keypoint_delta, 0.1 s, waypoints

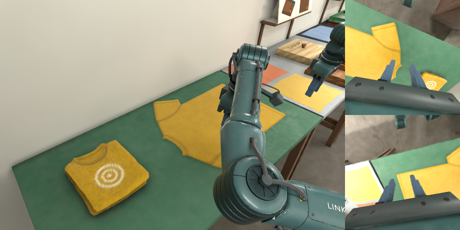R 501 452 717, -7 99 9, -76 0 -65, 40. L 155 430 499, -9 99 6, -66 -1 -75, 40. Base. Camera 638, -1 62 79, 100 1 0

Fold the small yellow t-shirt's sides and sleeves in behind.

R494521505492498510492498510 L535521497493498504487498508
